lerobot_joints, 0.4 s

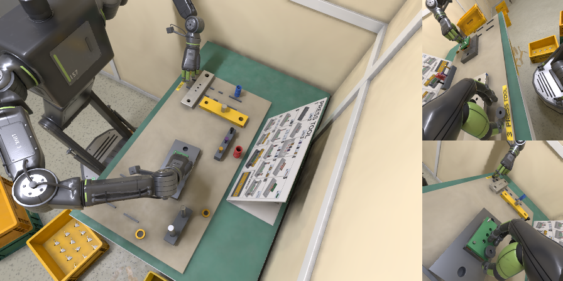R joints 82 35 -96 75 122 -63 -73, 509 -116 87, 0 0 -100, -19 98 0, 37, tips 15 21 125, 24 73 126, 6 73 125, -10 41 66, -21 39 60. L joints 58 93 -88 118 114 -40 -66, 303 328 45, 0 0 -100, -34 94 0, 36, tips 15 -21 125, 24 -72 126, 6 -72 125, -10 -40 66, -21 -39 60. Torso joints 472. Base. Camera 719 -380 972, -16 44 -88, 89 46 7
{"right_j1.pos": 82.5, "right_j2.pos": 35.1, "right_j3.pos": -95.8, "right_j4.pos": 74.7, "right_j5.pos": 122.3, "right_j6.pos": -63.4, "right_j7.pos": -73.0, "right_grip.pos": 39, "right_thumb_x.pos": 14.5, "right_thumb_y.pos": 20.8, "right_thumb_z.pos": 124.7, "right_index_x.pos": 23.9, "right_index_y.pos": 72.8, "right_index_z.pos": 125.7, "right_middle_x.pos": 6.4, "right_middle_y.pos": 72.8, "right_middle_z.pos": 125.2, "right_ring_x.pos": -9.8, "right_ring_y.pos": 40.7, "right_ring_z.pos": 65.7, "right_little_x.pos": -20.9, "right_little_y.pos": 38.6, "right_little_z.pos": 59.6, "left_j1.pos": 58.2, "left_j2.pos": 92.9, "left_j3.pos": -88.3, "left_j4.pos": 118.2, "left_j5.pos": 113.9, "left_j6.pos": -40.2, "left_j7.pos": -65.9, "left_grip.pos": 37, "left_thumb_x.pos": 15.4, "left_thumb_y.pos": -21.1, "left_thumb_z.pos": 124.6, "left_index_x.pos": 23.6, "left_index_y.pos": -72.2, "left_index_z.pos": 125.7, "left_middle_x.pos": 5.9, "left_middle_y.pos": -72.0, "left_middle_z.pos": 125.3, "left_ring_x.pos": -9.9, "left_ring_y.pos": -40.0, "left_ring_z.pos": 65.6, "left_little_x.pos": -21.4, "left_little_y.pos": -38.9, "left_little_z.pos": 59.5, "t1.pos": 472.3, "forward.pos": 0.0, "left.pos": 0.0, "turn_left.pos": 0.0}

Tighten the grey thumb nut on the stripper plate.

{"right_j1.pos": 82.3, "right_j2.pos": 19.4, "right_j3.pos": -95.3, "right_j4.pos": 51.5, "right_j5.pos": 123.3, "right_j6.pos": -92.5, "right_j7.pos": -112.2, "right_grip.pos": 39, "right_thumb_x.pos": 14.6, "right_thumb_y.pos": 20.8, "right_thumb_z.pos": 124.7, "right_index_x.pos": 23.9, "right_index_y.pos": 72.8, "right_index_z.pos": 125.8, "right_middle_x.pos": 6.4, "right_middle_y.pos": 72.7, "right_middle_z.pos": 125.2, "right_ring_x.pos": -9.8, "right_ring_y.pos": 40.7, "right_ring_z.pos": 65.7, "right_little_x.pos": -20.7, "right_little_y.pos": 38.6, "right_little_z.pos": 59.7, "left_j1.pos": 58.1, "left_j2.pos": 92.8, "left_j3.pos": -88.5, "left_j4.pos": 118.1, "left_j5.pos": 113.9, "left_j6.pos": -39.9, "left_j7.pos": -66.0, "left_grip.pos": 38, "left_thumb_x.pos": 15.6, "left_thumb_y.pos": -20.6, "left_thumb_z.pos": 124.6, "left_index_x.pos": 23.6, "left_index_y.pos": -73.0, "left_index_z.pos": 125.7, "left_middle_x.pos": 5.9, "left_middle_y.pos": -72.0, "left_middle_z.pos": 125.3, "left_ring_x.pos": -9.9, "left_ring_y.pos": -40.1, "left_ring_z.pos": 65.1, "left_little_x.pos": -21.3, "left_little_y.pos": -38.9, "left_little_z.pos": 59.6, "t1.pos": 473.7, "forward.pos": -0.2, "left.pos": 0.1, "turn_left.pos": 0.0}
